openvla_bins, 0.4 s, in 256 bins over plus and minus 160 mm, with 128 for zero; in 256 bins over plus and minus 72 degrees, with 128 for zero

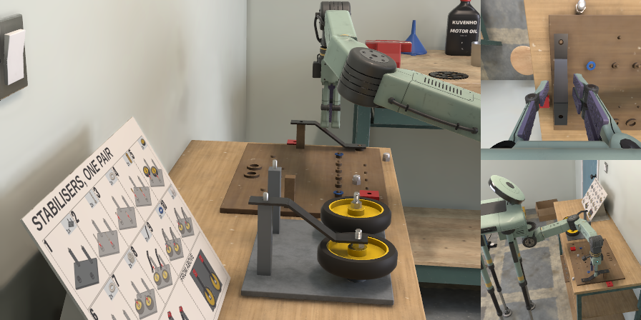R 219 -103 1856, -1 95 30, -13 30 -95, 43. Base. Camera 551, 0 -95 -30

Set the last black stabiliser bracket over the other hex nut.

127 153 136 128 128 128 92 128 128 128
